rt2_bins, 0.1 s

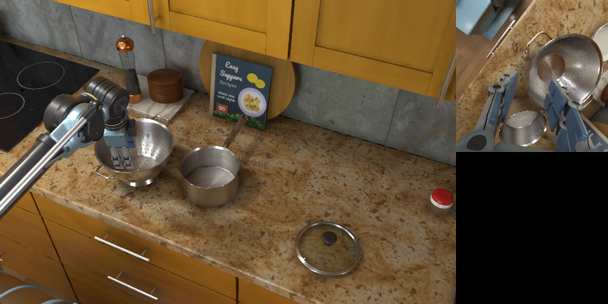R 279 431 218, -14 22 -97, -45 86 26, 54. Camera 970 -325 1182, -32 64 -70, 90 43 -1

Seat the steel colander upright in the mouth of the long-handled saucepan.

0 129 128 119 131 129 133 141
